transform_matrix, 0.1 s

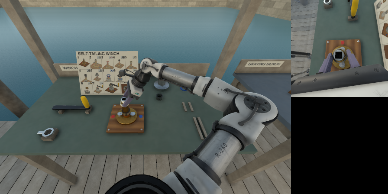R 693 56 145, -6 57 -82, 99 11 0, 44. Base. Camera 253 -8 571, 73 -7 -68, -10 -99 0
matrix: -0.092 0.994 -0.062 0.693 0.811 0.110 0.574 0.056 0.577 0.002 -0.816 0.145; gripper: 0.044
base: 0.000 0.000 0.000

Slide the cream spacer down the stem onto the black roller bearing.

matrix: -0.092 0.994 -0.062 0.693 0.812 0.111 0.573 0.055 0.576 0.002 -0.817 0.120; gripper: 0.034
